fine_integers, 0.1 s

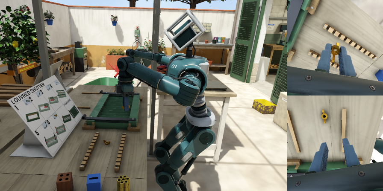R 423 -371 129, 0 0 -100, -98 -22 0, 31. L 376 381 186, 0 0 -100, -35 94 0, 17. Base. Camera 273 1274 569, 2 -94 -34, -100 -3 3
42300,-37062,12905,-24481,19654,81,3051,37598,38058,18607,-5607,30905,54,1652,0,0,0

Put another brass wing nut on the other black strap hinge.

44712,-39042,8705,-24504,19634,-71,3051,37605,38062,18607,-5609,30910,55,4,-3,-14,-2
